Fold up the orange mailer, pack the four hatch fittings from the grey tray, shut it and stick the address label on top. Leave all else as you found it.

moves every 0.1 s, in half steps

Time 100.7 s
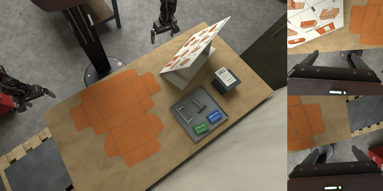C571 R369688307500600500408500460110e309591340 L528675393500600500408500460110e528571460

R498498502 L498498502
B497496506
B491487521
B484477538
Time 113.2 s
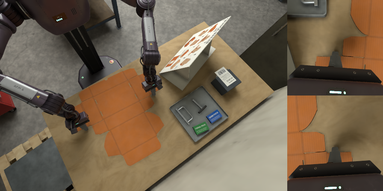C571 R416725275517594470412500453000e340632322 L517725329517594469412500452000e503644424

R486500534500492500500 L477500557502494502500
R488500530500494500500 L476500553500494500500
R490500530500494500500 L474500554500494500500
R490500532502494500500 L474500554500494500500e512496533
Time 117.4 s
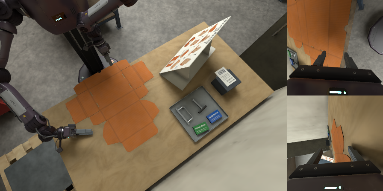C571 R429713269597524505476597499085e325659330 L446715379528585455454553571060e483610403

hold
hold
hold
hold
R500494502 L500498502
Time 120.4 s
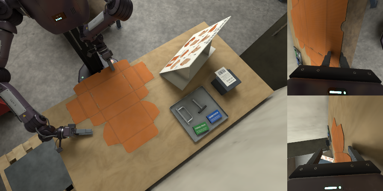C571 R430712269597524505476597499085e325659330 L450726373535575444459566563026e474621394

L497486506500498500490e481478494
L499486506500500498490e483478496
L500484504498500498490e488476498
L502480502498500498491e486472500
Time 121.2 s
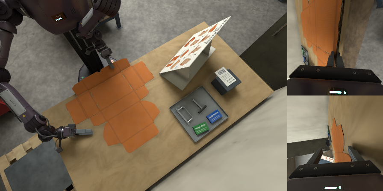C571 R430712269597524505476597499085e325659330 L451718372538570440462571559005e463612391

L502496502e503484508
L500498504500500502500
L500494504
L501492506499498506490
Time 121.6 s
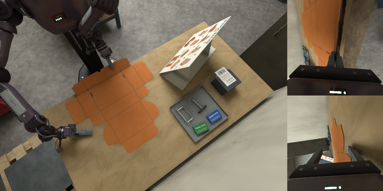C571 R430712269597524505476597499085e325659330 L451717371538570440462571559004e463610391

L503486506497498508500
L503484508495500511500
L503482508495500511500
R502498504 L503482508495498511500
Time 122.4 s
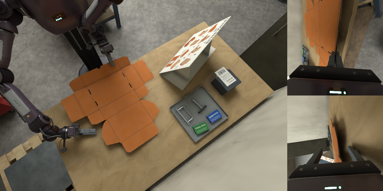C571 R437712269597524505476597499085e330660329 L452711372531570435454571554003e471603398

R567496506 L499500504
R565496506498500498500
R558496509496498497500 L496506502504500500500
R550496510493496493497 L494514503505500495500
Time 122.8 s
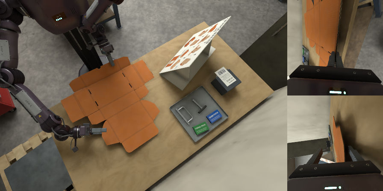C571 R450712270597523505477597498085e342662329 L453711372531570435455571554003e471603397

R535494508491494491500 L492520503507500493500
R521494509491494491500 L492522503507500491500
R509494509493496495500 L492518503507500491500
L493514505507502493522
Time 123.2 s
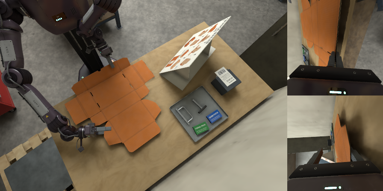C571 R456711271598517508483598490082e349663330 L452716371538570439459571557003e464609392

L495508507
hold
hold
L499500504
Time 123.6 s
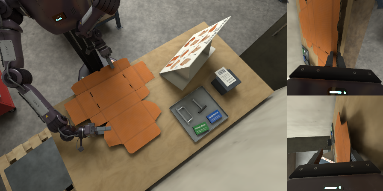C571 R456711271598517508484598490082e349663330 L451717372538570440461571558019e463610391

hold
L497496506502500500500
L490482519508500503500
L482466532515500508500e522440533
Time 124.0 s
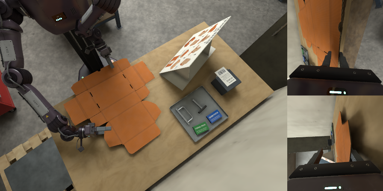C571 R456711271598517509484598490082e349663330 L450715373537573442460569561025e465608393

L478458537515500510500e515422540
L478460533515502510494e524438545
L489482495504500503500
L504504451491500495484
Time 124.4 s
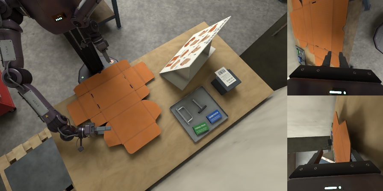C571 R456711271598517508484598490082e349663330 L446708377533579449457561566025e467596400

L512520420485500490500
L516526405480500486475
L527534410476500487500
L535540423476500487500e503568473
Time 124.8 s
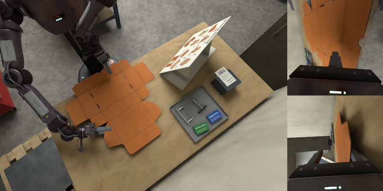C571 R456711271598517508484598491082e349663330 L451714357540568439463573557000e463605393

L533540443480500488500e528582484
L526538467485500492500e538578495
L514530486491500495500e528562499
L504522500496500497500e514538500
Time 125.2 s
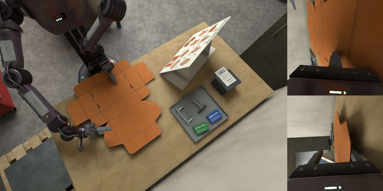C571 R457711271598517508483598490082e349663330 L456723347544558432468581549000e468621391

Le508520501
L499506504
hold
hold
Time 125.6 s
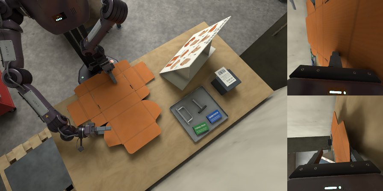C571 R456711271598517508484598490082e349663330 L456723347545557431469582548000e469623391

R506486499495494495500
R508474499489488489496
R506464503480486486500
R497456510476484485500
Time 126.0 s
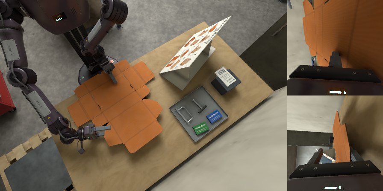C571 R457706271598510516493597479083e355663330 L457723347545557431469583547000e469623391

R490454519476482485500
R483456526476482485500
R480456531474482485494
R480458533474482485500
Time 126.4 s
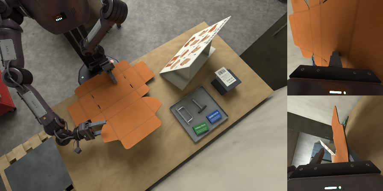C571 R454698275596504526507592462073e351661329 L457723347545556431470583547000e469623391

R478462535472482487500
R479466539470482490494
R477468539470484490500
R475470541471484492500
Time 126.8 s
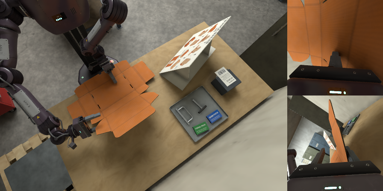C571 R448690283592502539522579443068e343657327 L456723347545556431470583547000e469623391

R473474544469484494500
R473476544469486494493
R473480546469488496500
R471484546467488496500e467454494
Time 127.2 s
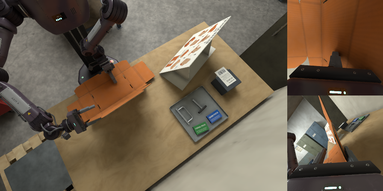C571 R442685293588509547532562428061e333649325 L456723347545556431470583547000e469623391

R471488546467490496500
R472494548468492498494
R472498548466494498500
R472500548466494498500
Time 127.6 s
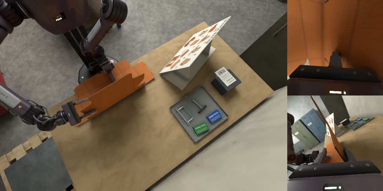C571 R435685302586520547537540416056e323637325 L456723347545557431469582548000e469623391

R472504548466496500500
R472510548466500500500
R472514548466502498500e452476520
R472518548466502498494e450492522
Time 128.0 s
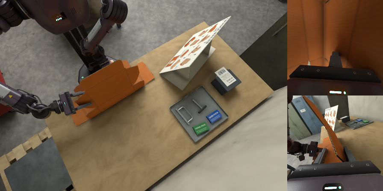C571 R429687312587530540537516408056e313628329 L456724347544557431469582548000e469623391

R472522548468502498500e451506524
R472526548467502494500e453516526
R471532546468502490500e453526528 Le500502500
R471538546470502486500e461532529
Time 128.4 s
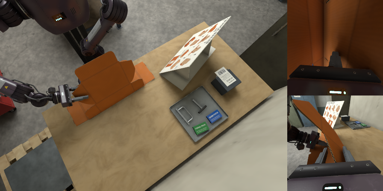C571 R423694322589533530535490407050e301631335 L456724347544557431469582548000e469623391

R473544544471500481500e470526522
R475546539473500481500e482526516
R480542533476500485500e487524512
R485532524482500488500
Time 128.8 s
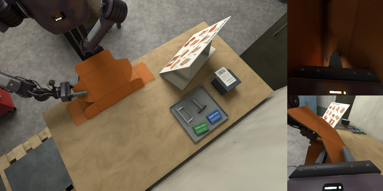C571 R417703330594526524532468411050e296637340 L456724347545557431469582548000e469623391

R499506504498500498500
R512480484513500510500 L502504504
R523460471524500517500
R528452464529498521500
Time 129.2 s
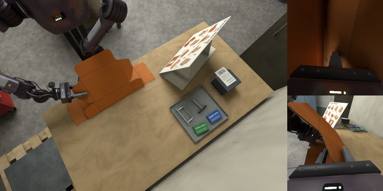C571 R420698325591530527534480408050e296636339 L456724347545557431469582548000e470623391

R529450460531498518500
R529454458532498516500
R531460458534496512500
R533466456535494508500
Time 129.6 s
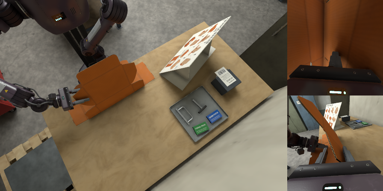C571 R427689315587532538537508407050e304634333 L456724347544557431469582548000e470623391

R533474456535496506500
R531478456535498506506
R531482456535500504500
R529488456536502501500
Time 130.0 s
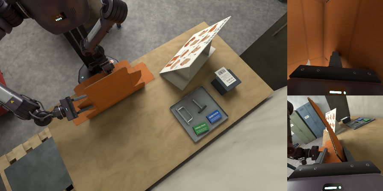C571 R434685305585523547538535414050e316637328 L456724347544557431469582548000e470623391

R527494454536502500500
R522496451534504500515
R513500446534508502500
R503504441532508502500
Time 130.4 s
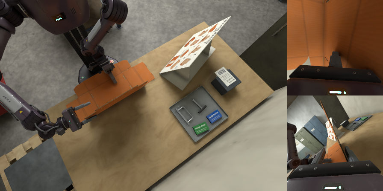C571 R437685293587511548534557426065e327646325 L456724347545557431469582548000e469623391

R484506437529508502500
R466508436523508503500
R452512439519508506500
R451514448515508510491
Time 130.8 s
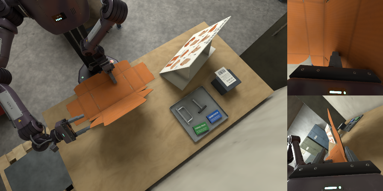C571 R429687278589506545528571435065e334651325 L456724347545557431469582548000e469623391

R467518464512506519500
R486522484509506525482
R500524496510508531500
R502526500510508535486
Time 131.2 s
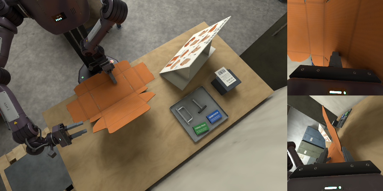C571 R426693274589521541509580441040e336648324 L456724347545557431469582548000e470623391

R502526500510506535500
R504528501510506535491
R504528500510506535500
R502526502508506535491
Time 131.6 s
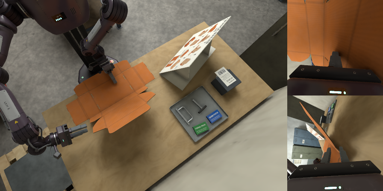C571 R427700273582541540484584447021e340642323 L456724347545557431469582548000e470623391

R500526502508506535500
R500526502510506535491e538482499
R500526502510508535500e546488500
R500526504510506533491e557496503
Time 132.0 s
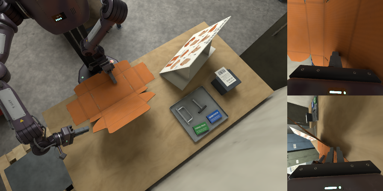C571 R426706272571558539459580455002e347637323 L456724347545557431469582548000e469623391

R505530505510506531500e563506506
R509532507508506529500
R516536514504504520500
R518534518501502510500
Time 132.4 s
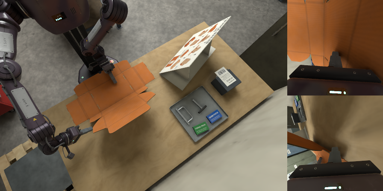C571 R429714274561568540444573461000e358639324 L456724347545557431469582548000e469623391

R510522515
R503506508500500502500
hold
R501498506
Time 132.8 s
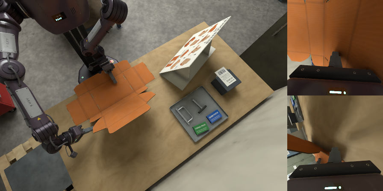C571 R430716274560569541443572461000e361641325 L456724347545557431469582548000e469623391

R503500506
R511512511500502500500
R519526520
R510530531500502500500
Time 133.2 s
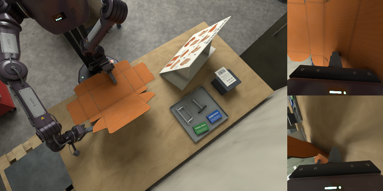C571 R433720277560569540443572462000e362643325 L456724347545557431469582548000e469623391

R493524543
R472508554500502500500
R464490563
R472478568
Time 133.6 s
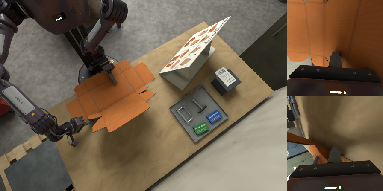C571 R427721288561569539442572463000e345638323 L456724347545557431469582548000e469623391

R491472574
R513474575e454484506
R529482573
R542494565
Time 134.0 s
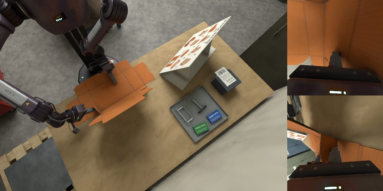C571 R430717304561569539442572463000e332635323 L456724347545557431469582548000e470623391

R551502552500500500500
R549510540497498504500
R542512531493498511500
R526508533488500520500
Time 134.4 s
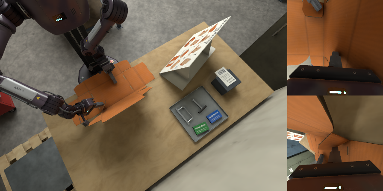C571 R440719312556574537438567460000e337636323 L456724347545557431469582548000e470623391

R511502539483500526500
R501498540480500531500e538460497
R501496540480500533522
R504500532480500531500
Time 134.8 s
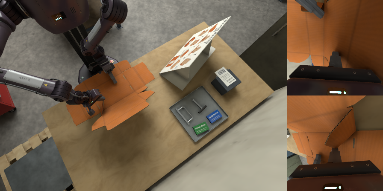C571 R440719320537590524425544451000e345629322 L456724347545557431469582548000e469623391

R505506526480500531540
R509508521480500533540
R512510517480500533540 L499502506502500502510
R512510515480500531540 L497490510507500505507
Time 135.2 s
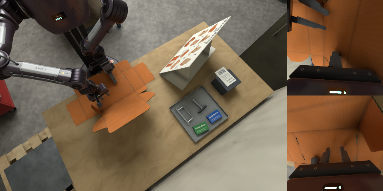C571 R442721324514599509417517446041e361624325 L456724347544558432468581549000e469623391

R510510515481500529540 L492474515515500510512
R506514515486500520536e570494528 L486458520522500513500
R503518510491500511500e547502520 L483450528524500515527
R500518504495500507500 L479456545524500517500
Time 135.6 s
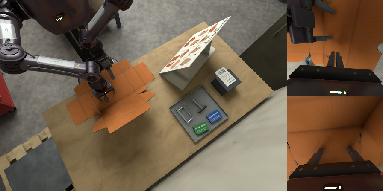C571 R444725326501600500416501446084e375623330 L454715353537573442460569561004e476610398

R498518502 L479466559524500515540e538456544
R498512502 L479478577522500513537e527468535
L481490589518500512535e526480529
L486496580515500510500
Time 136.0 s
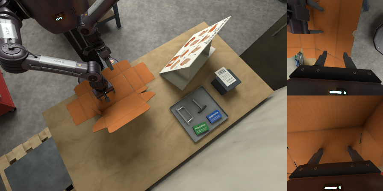C571 R444725326500600499416500446084e377624331 L449711370529584454454554570060e483603406

L490496562513500506500
L494498533
hold
L498500500
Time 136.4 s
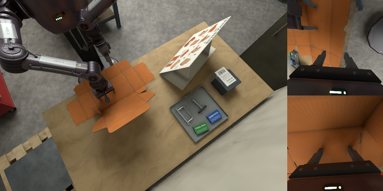C571 R444725326500600500416500446084e377624331 L448710376527586458453550573060e484602408

hold
L500502502
L500518502498500500500
L498538500496500499500
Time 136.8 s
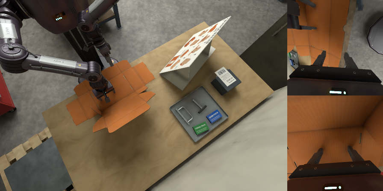C571 R444725326500600500416500446084e377624331 L448713376527586457453551572060e484603407

L502550498491500495500
L505548493489500493492e473542463
L512524482489500493500e479522478
L518494469489500493480
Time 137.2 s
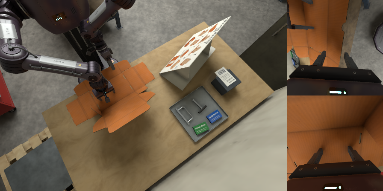C571 R444725326500600500416500446084e377624331 L450721374531582451455558568060e479611400

L520470467491500495500
L520456469498500498500
L520454467509500505500
L520460469517500510500
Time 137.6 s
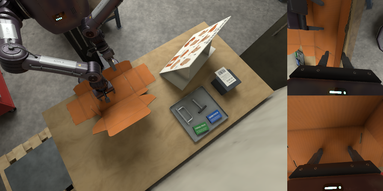C571 R444725326501600499416500446084e377624331 L455712366531583453455556569041e485604407

L518470469524500515500
R495512505502498500500 L516478470529500519500
L516486468529500519500e522492532
L518492466529500519500e512500515
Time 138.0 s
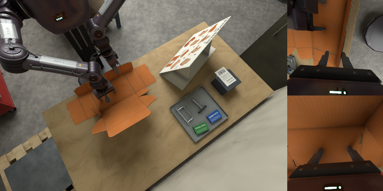C571 R444725326500600499416500446084e377624331 L459709361520593470450537578041e492601417

L519500461529500521500e506510499
L521508461529500521500
L519518461524500517500
L519526461522500515500
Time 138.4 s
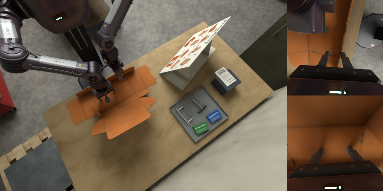C571 R444725326500600499416500446084e377624331 L464712352504600493446509584041e492604414

L518528468518500512500
L513522478509500505500
L500502502498500498500
L487482524487500492500
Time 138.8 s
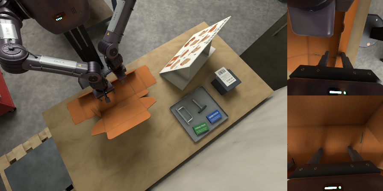C571 R444725326500600500416500446084e377624331 L465714350502600497446504584041e490607410

L478472535478500487500
L475472539472498483500e512470535
L472478538469498482500
L474484537471500481500
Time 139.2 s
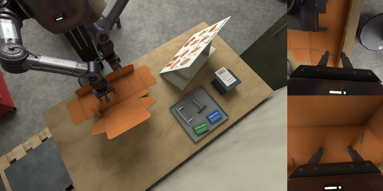C571 R444725326500600500416500446084e377624331 L460709358515596476447528580040e493601418

L478486531478502487500
L483486524489500493500
L492480515504496503500
L501476506518494514494
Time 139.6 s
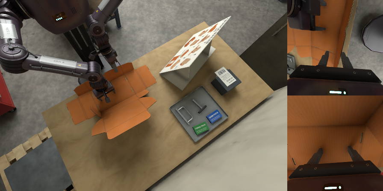C571 R444725326500600500416500446084e377624331 L457705362517595473447532578040e493599420

L512480500517488520500
L520488498511480523488
L526494497507476525500
L530496494503474524490
